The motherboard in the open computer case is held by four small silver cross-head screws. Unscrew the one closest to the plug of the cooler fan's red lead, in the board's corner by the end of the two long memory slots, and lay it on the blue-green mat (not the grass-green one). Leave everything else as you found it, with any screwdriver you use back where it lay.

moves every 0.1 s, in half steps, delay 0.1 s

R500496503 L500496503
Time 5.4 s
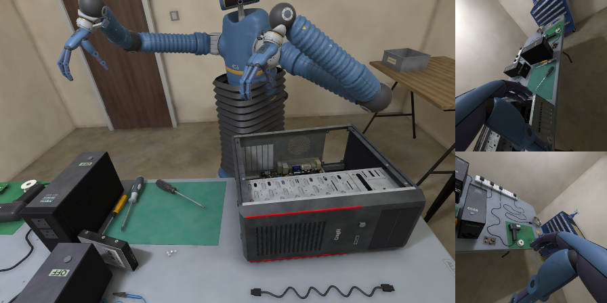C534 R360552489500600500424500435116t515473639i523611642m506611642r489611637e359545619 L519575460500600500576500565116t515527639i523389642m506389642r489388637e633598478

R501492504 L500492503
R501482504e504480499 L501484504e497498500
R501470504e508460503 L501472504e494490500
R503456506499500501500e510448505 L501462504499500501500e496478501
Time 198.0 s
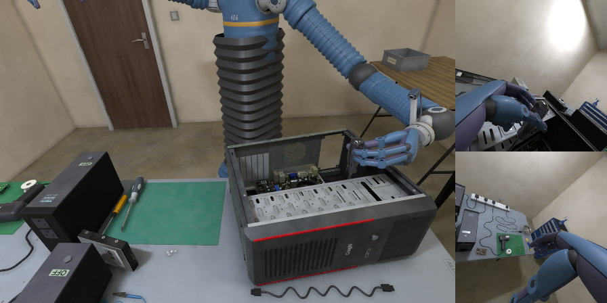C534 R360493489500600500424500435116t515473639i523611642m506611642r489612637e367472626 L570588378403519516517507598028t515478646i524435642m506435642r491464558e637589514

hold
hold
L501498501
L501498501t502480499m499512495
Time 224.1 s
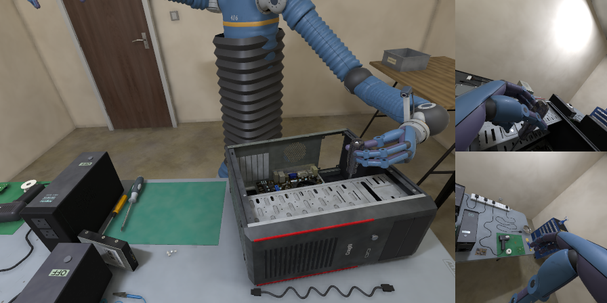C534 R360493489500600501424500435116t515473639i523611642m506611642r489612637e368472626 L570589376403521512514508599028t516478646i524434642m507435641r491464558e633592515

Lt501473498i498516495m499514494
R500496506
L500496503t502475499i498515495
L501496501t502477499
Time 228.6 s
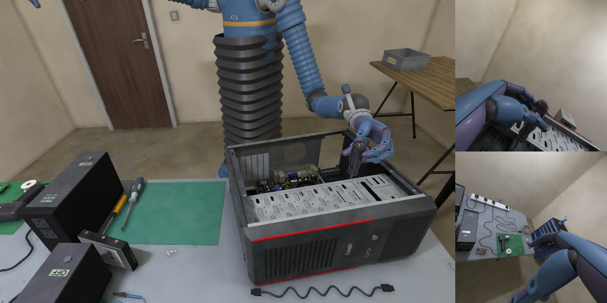C534 R360493490500600500424500435116t515473639i523611642m506611642r489612637e368472625 L571590376431522431432510572028t516478646i524434642m507435641r491464558e598627544

R496498504 L489502505501462499500t498475498i498516495m499514494e334536505
L489504505501450499500i498515495e305528502
L489504505501444499500t498477498e292512498
L491504505501444499500t498479498i498514495m499513494e297494491
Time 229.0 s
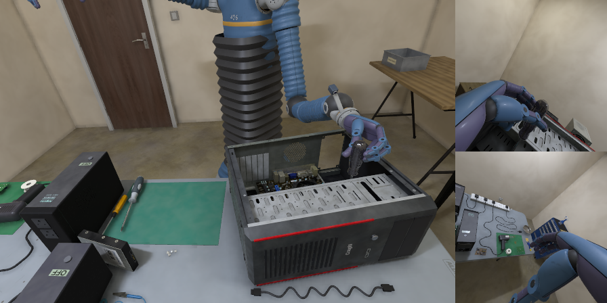C534 R359493490500600500424500435116t515473639i523611642m506611642r489612637e368472625 L570590376453523415414511550028t516477645i524434642m507435641r491464558e561632545

L491504503501446499500t497480499m499513495e308476486
R504496502 L490504501500446500500t497481499m499512495e325462480
L490504501501446501500t497483499i499512496m500511495e355456477
L490504501501450501500t497484500m500511496e393460474
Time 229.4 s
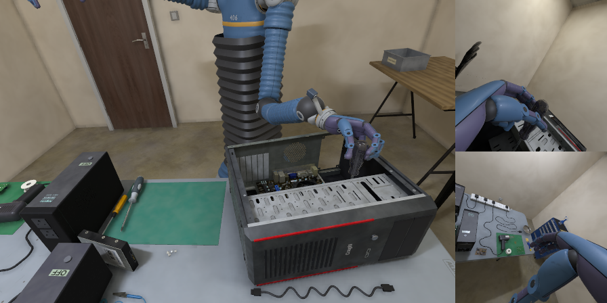C534 R359493489500600500424500435116t515473639i523611642m506611642r489612637e368472625 L570590376489523403402511514028t516478645i523434642m506435642r491464558e528626541

L493504501500456500500t497484500m500510496e422466475
L496504501500468500500t497485500i499511497
L497502500500484500500t497483499i498512496
L501502501t497481499i498513496m499512495
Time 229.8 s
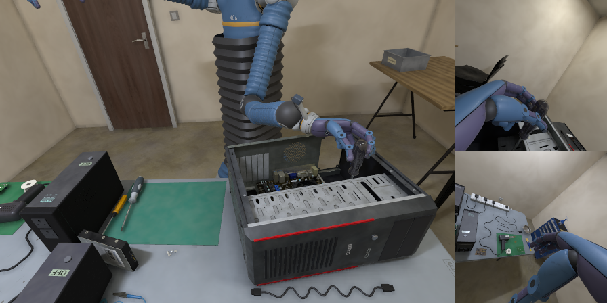C534 R359493490500600500424500435116t515473639i523611642m506611642r489612637e368472625 L570590376515523404401511487029t516478645i524434642m507435642r491464558e516621537

hold
hold
L501496501
L501490501
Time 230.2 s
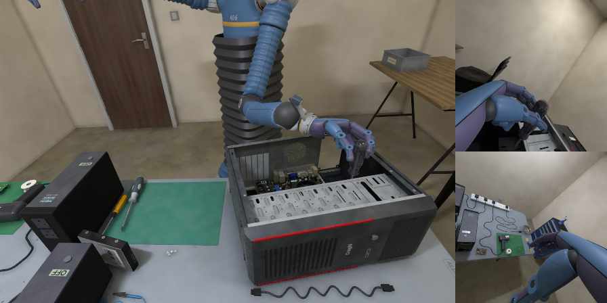C534 R359493490500600500424500435116t515473639i523611642m506611642r489612637e368472625 L570590376516523404401511487029t515478645i524434642m507435642r491464558e516621537

L503488503500512500500
R500496506 L507486504500526500500
L510488507500538500500t503481500i499511496m499512495
R501494507 L511490506497548500500e627546527
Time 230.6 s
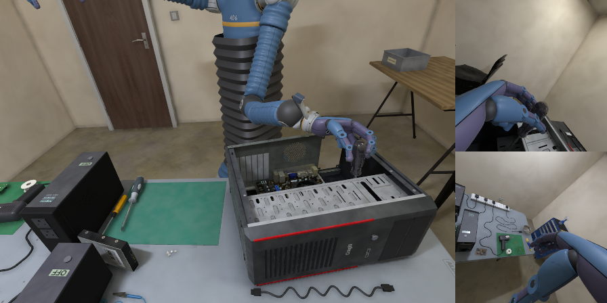C534 R359493489500600501424500435116t515473639i523611642m506611642r489612637e368472625 L570589376504524403401511499028t511479645i524435642m507434642r491464558e523624540

L511492506497554500500t504483500i499510496m499511495e683550526
L511494503500556500500t504481499m499512495e720536521
L508496500500556500500t504479499i498511496e719516514
L508494500500558500500t503478499i498512496e706494506
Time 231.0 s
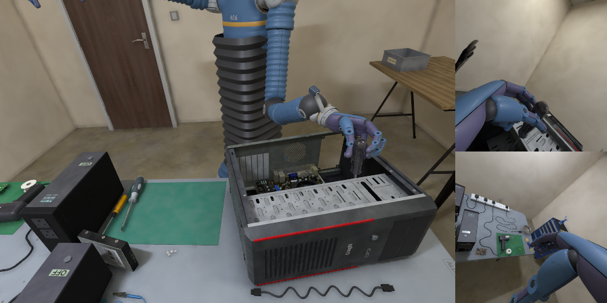C534 R360493490500600500424500435116t515473639i523611642m506611642r489612637e368472625 L570589376468523408407511536029t514479645i524435642m506435641r491464558e564632544

L507496502500558500500m500512495e702476499
R497498506 L507494502500558500500t502480500i498512496e707454492
L507494499500552500500t502481500e697436485
L509492497500546500500e683420479
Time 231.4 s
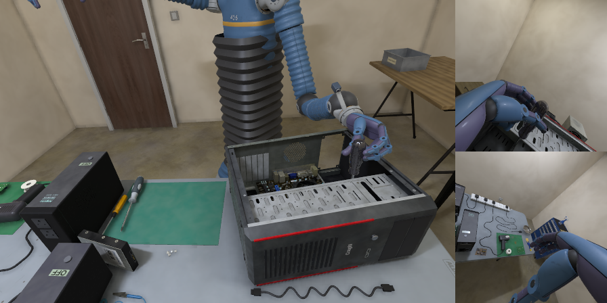C534 R359493489500600500424500435116t515473639i523611642m506611642r489612637e368472625 L570589376434523429429511570029t514479645i523435642m506435641r491464558e605624543

R501496504 L507494499500544500500t502480499e676402472
L507496499500542500500t503478499e668384466
L507494499501534501500e640384462
L504494499501526501500e614388461
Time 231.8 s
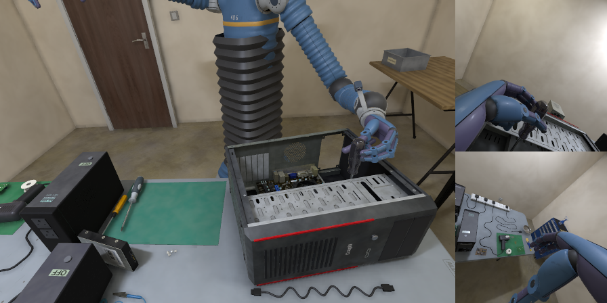C534 R360493489500600500424500435116t515473639i523611642m506611642r489612637e368472625 L570589377415523452453511588029t514479645i523434642m506435641r491464558e638603538

L501496499500522500500t502479500e593390459
L503496497501522499500e558418462
L503494497500522500500e517462468
L503494500500522500500t502477499i499513496m499513495e479508478
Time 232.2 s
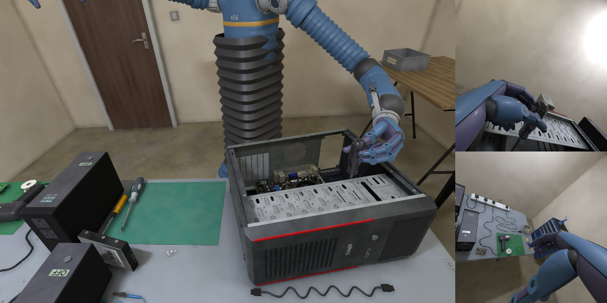C534 R360493490500600500424500435116t515473639i523611642m506611642r489612637e368472626 L570589376409524467468510594028t515478646i523434642m506435641r491464558e651586531

L503494497500536500500t502474498i499515495m499515494e453526462
L500492492500558500500t502472498i498516495e437514427
L500490492499560501500e439496412
L502488496499548501500t503473498i498515495e454480422
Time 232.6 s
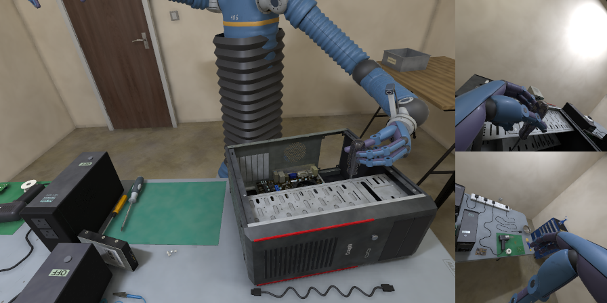C534 R359493490500600500424500435116t515473639i523611642m506611642r489612637e368472626 L570589376403523497500510600027t514478646i523435642m506435642r491464558e641589519

L503492500499530501500e473480448
Le487490474
Lt503475498m500514494
R500494506 L501492504
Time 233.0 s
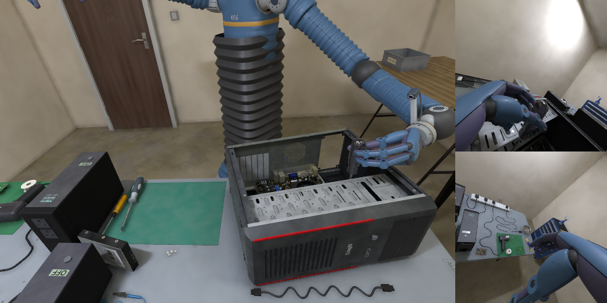C534 R360493489500600500424500435116t515473639i523611642m506611642r489612637e367472626 L570589377404522515517510598028t515478646i523435642m506435642r491464558e639586514

hold
L501500504
L503504506t502476498i498514495
R501498504 L507504507
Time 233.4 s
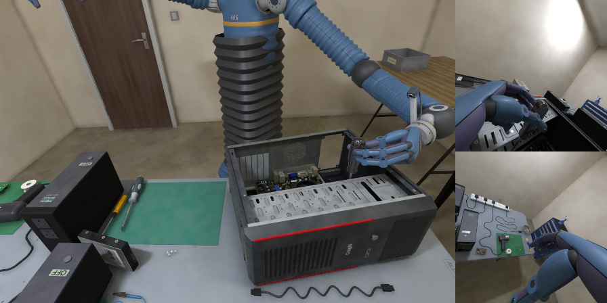C534 R359493489500600500424500435116t515473639i523611642m506611642r489612637e368472626 L571589377404523515517510598028t515478645i524435642m506435642r491464558e639586514

L508500509
L505498509t502478499i499513495m499512494
L503498506t502480500i499512496m499512495
L500500503t502481500m500511495
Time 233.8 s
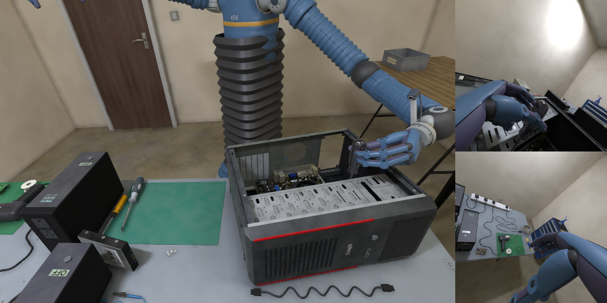C534 R360493490500600500424500435116t515473639i523611642m506611642r489612637e367472626 L572590378404523514517510598028t515478645i524434642m506435641r491464558e639587515

L500502503t502482500
L500502503t501481499
Lt501479499i498513496m499512495
Lt500478499
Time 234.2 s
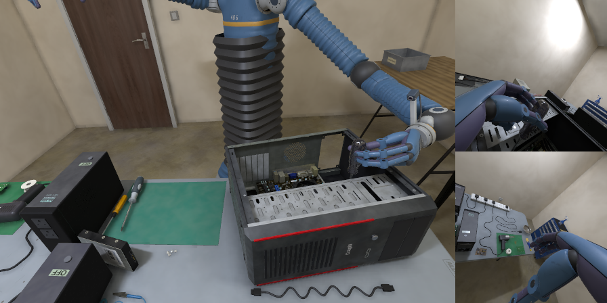C534 R360493490500600500424500435116t515473639i523611642m506611642r489612637e367472626 L572590378404523514517511598028t516478645i524434642m507435641r491464558e639587515

R500496503
L500502503501500499500t500479499
L498502504501494499500
L497504506503482497500
L494504508502466496500
L494504511502448496500
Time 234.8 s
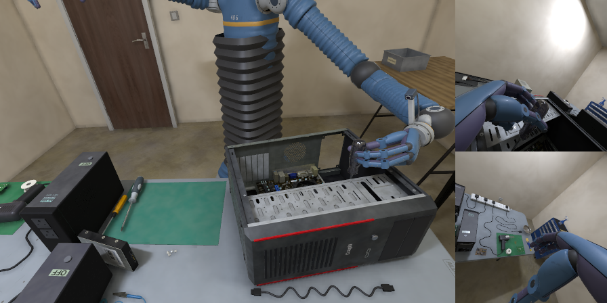C534 R359493489500600500424500435116t515473639i523611642m506611642r489612637e368472625 L571590377403524506508510599028t516478645i524434642m507435641r491464558e642589520

L495504513503450497500
L497504511501468499500
L497504506500480500500t500481499i498512496m499511495e517492515
L498506504503484500500e512492510
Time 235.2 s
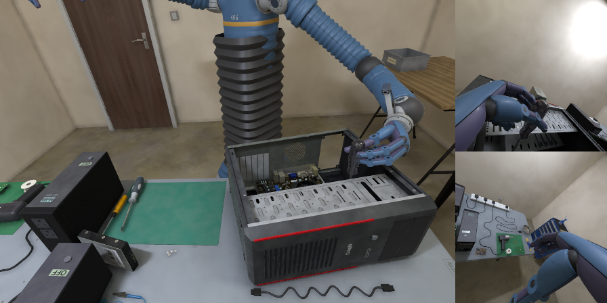C534 R359493490500600500424500435116t515473639i523611642m506611642r489612637e368472625 L570590377406525478480510598028t516478645i524434642m507435641r491464558e651586529

L498504504503484500500
L500504506501484499500t499481499e531462498
L498504507501486499500t499482500e533454494
L494504511500488500500i498512496m500511496e510488502
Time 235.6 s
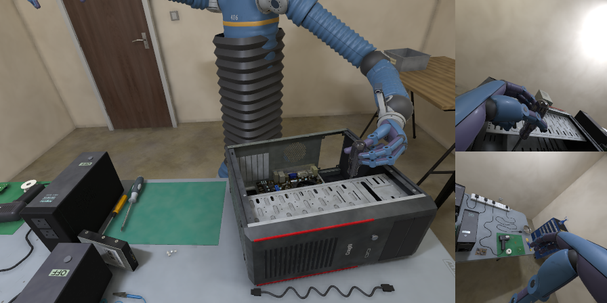C534 R360493489500600500424500435116t515473639i523611642m506611642r489612637e368472625 L571590376409525467469509595029t516478645i524434642m506435641r491464558e657578530

L494504508501488499500e478540515
L496502507501484499500e440594529
L497504506501478501500t499480499i498513496m499512495e404628538
L496504507501474501500t499479499m499513495e384630537
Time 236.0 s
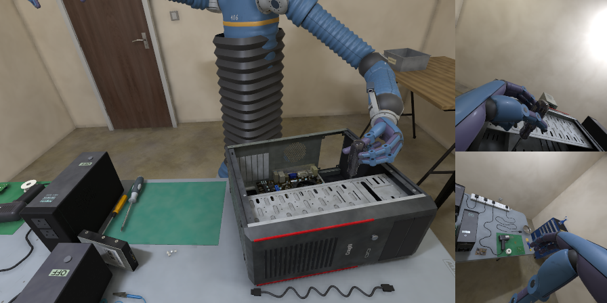C534 R359493490500600500424500435116t515473639i523611642m506611642r489612637e368472625 L570590377413526458459509591028t516478646i524434642m507435642r491464558e647594536

L496504507500474500500t499478499e383612530
L496504507501474499500e390592523
L496504507503472500500t499479499e383582519
L497504506501470501500e366580518
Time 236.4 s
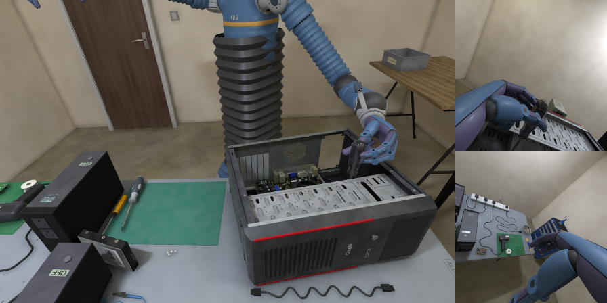C534 R359493490500600500424500435116t515473639i523611642m506611642r489612637e368472625 L570590377422526443443509582028t516477646i524434642m507435642r491464558e624615542

L496504504501476501500
L496504504500486500500
hold
hold
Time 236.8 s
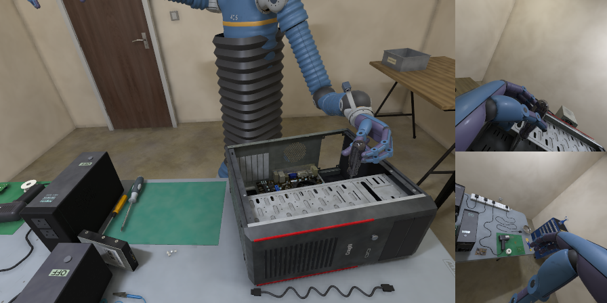C534 R359493489500600500424500435116t515473639i523611642m506611642r489612637e368472625 L570590377431526432432509573028t516477646i524434642m507435642r491464558e608623544

L500504503501490501500
L496504504501476501500
L489504505501460499500e339546506
L489504505501450499500e323538504
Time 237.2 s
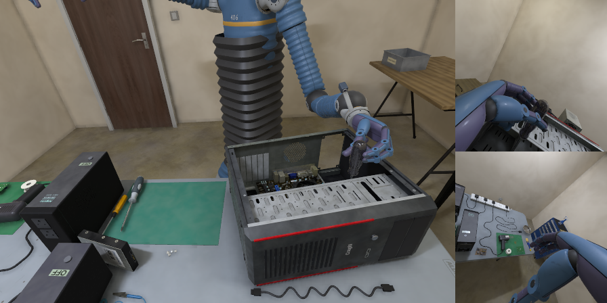C534 R360493490500600500424500435116t515473639i523611642m506611642r489612637e368472625 L570590377439525425424509565028t516477646i524434642m507435642r491464558e589629544

L489504505500444500500e315524498
L489504505501440501500e319508492
L487504504501438501500t498480499e339494484
L489506502501438501500e373484476
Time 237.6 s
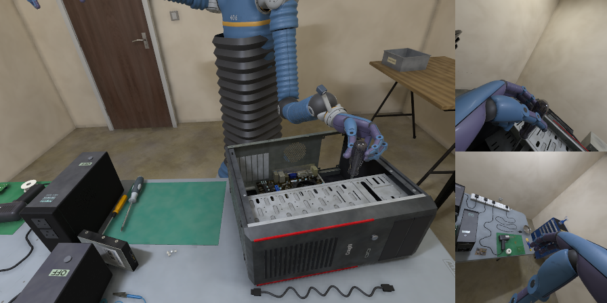C534 R359493490500600500424500435116t515473639i523611642m506611642r489612637e368472625 L570590376474526407405509529028t516477646i524434642m507435642r491464558e555631543

L489504502501440499500e418480468
L492504500501450499500e461482465
L494504500500464500500e490486469
R503496503 L499504501500480500500
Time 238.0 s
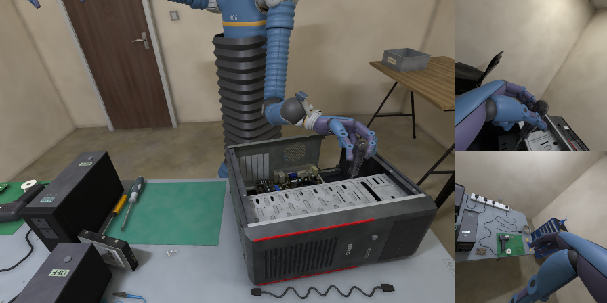C534 R359493490500600500424500435116t515473639i523611642m506611642r489612637e368472625 L570590376510526404401509492028t516478646i524434642m507435642r491464558e545628537

hold
L500504503
hold
L499498501e507500496
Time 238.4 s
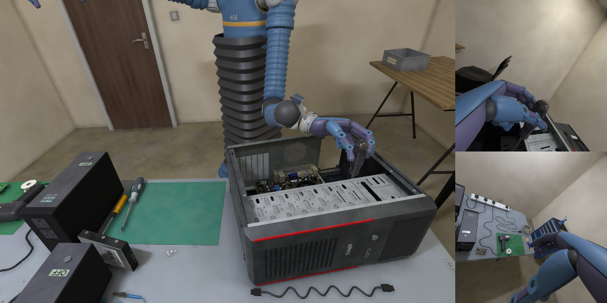C534 R360493490500600500424500435116t515473639i523611642m506611642r489612637e368472625 L570590376516526405401509486028t516478646i524434642m507435642r491464558e544628536

L500480503e522498488
L501454504e516494482
R500496506 L500420506t501479499e500488470
L500396506499500501500e487482460
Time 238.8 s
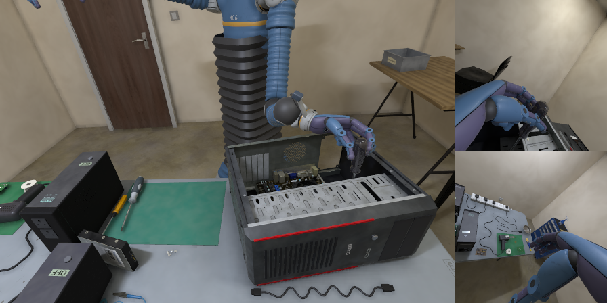C534 R360493489500600501424500435116t515473639i523611642m506611642r489612637e368472625 L570585376516526405401509486028t512478645i524435642m506435642r491464558e547627532

L498388507t503479499e484478454
L498388507e485474451
L500390506e485470449
L498394504499502499500e486470450
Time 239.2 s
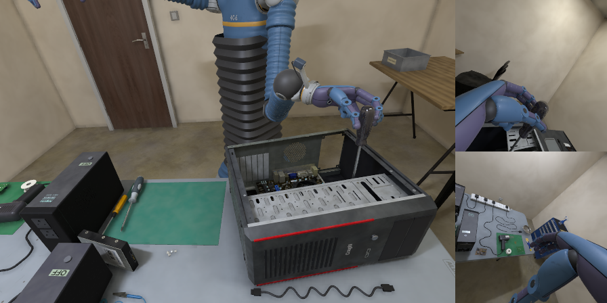C534 R359493490500600500424500435116t515473639i523611642m506611642r489612637e368472625 L570562377516526405401509486028t513478645i524435642m506435642r491464558e544621523

L483406502499510496500e496476460
L465422500499518490500t504479499e507484472
R501496504 L446442498499524487500e516494485
L431456496499530484500e524500494
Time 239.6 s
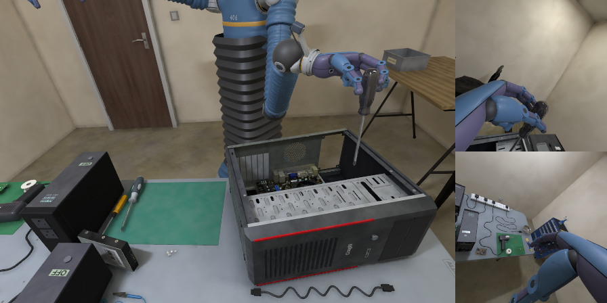C534 R360493489500600500424500435116t515473639i523611642m506611642r489612637e368472625 L564545376508525404401513495028t514478645i524435642m506435642r491464558e544618516

L424468495499532484500e528502495
L417476493499534484500e528500495
L411482493501534483500e529500492
L411486493501534483500e530496488
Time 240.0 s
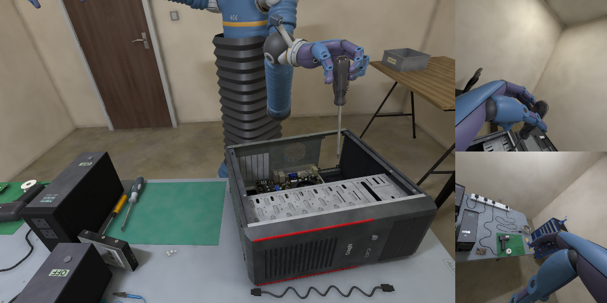C534 R360493489500600500424500435116t515473639i523611642m506611642r489612637e368472625 L546539374489526404405525518028t515479645i524435642m506435642r491464558e550618515

L407492494502534484500e530494488
L405496496503534483500e530492485
L404498497503534483500e530490483
L404502500503534483500e530488480
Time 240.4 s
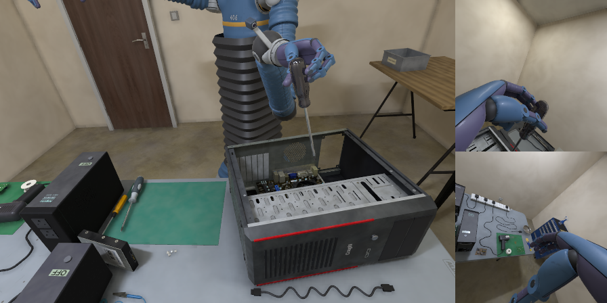C534 R360493489500600500424500435116t515473639i523611642m506611642r489612637e368472625 L525539372470530410416536540028t515479645i524435642m506435642r491464558e556616512

L402502501503534483500e530484477
L402506504505534485500e528482474
L404510505505534485500e529482473
L405512510505534485500e528480471
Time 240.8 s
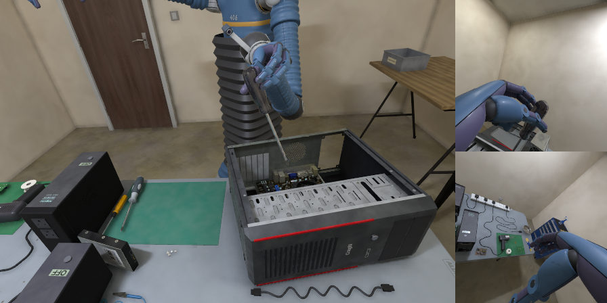C534 R360493489500600500424500435116t515473639i523611642m506611642r489612637e368472625 L503541373454538420432543560028t515479645i524435642m506436642r491464558e562613507

L406514514506534483500e526476470
L407516518505532482500e528472468
L410520521505532482500
L414524523506532483500
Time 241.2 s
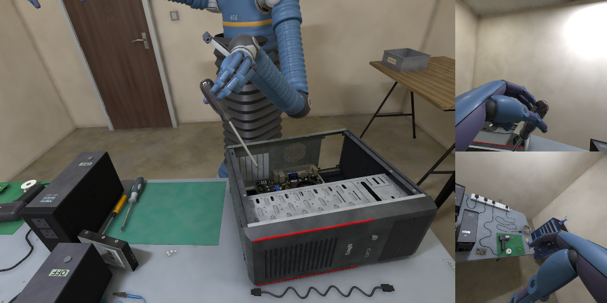C534 R360493489500600500424500435116t515473639i523611642m506611642r489612637e368472625 L482546376442548434454548575028t515479645i524435642m506436642r491464558e568608501

L419528524508532482500
L421532530509532480500
L427536533509532480500e525466465
L431540535509532480500e526466467
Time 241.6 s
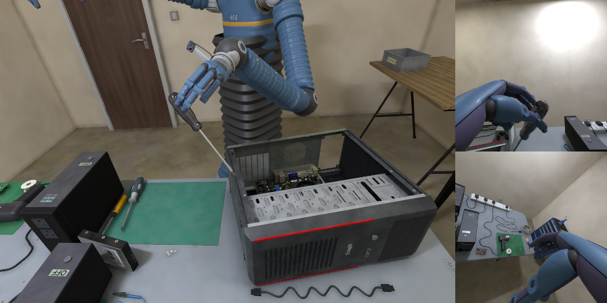C534 R360493489500600500424500435116t515473639i523611642m506611642r489612637e368472626 L465554382436560451479548585028t515479645i524435642m506436642r491464558e572602494

L437544538509530480500e521468470
L442546541510530482500
L446552542512530481500
L451556544512530481500
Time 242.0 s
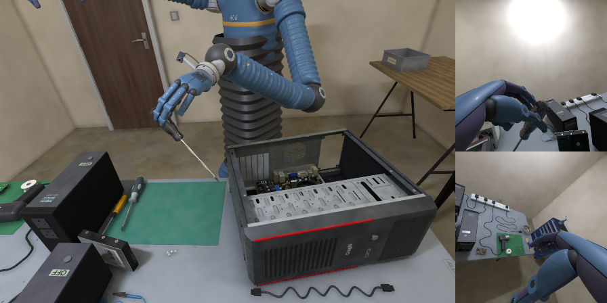C534 R360493489500600500424500435116t515473639i523611642m506611642r489612637e368472626 L451565390437571469505543590028t515479645i524435642m506436642r491464558e576596489

L456560544513528479500
L460562545513528479500
L465564547513528479500t501479499i498512496m499511495
L467568547513528479500
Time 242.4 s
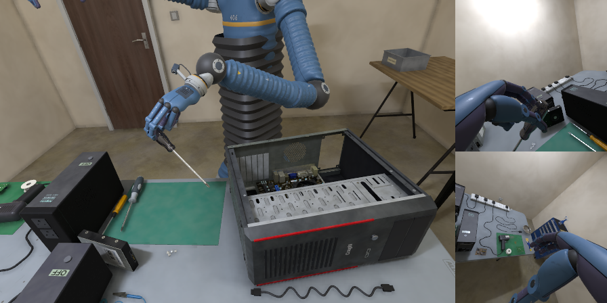C534 R360493489500600500424500435116t515473639i523611642m506611642r489612637e368472626 L442580401445583489530532590028t515479645i524435642m506436642r491464558e577591485

L469570549513528479500
L472572546513526479500
L473572544513526479500
L473574542512526478500
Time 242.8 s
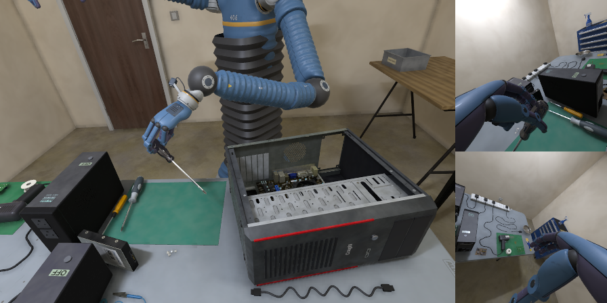C534 R360493489500600500424500435116t515473639i523611642m506611642r489612637e368472626 L436597411458590507551517584028t515479645i523435642m506435642r491464558e574589483

L473576539511522476500
L472576537505518476500
L469576532494510473500
L469576526484504471500
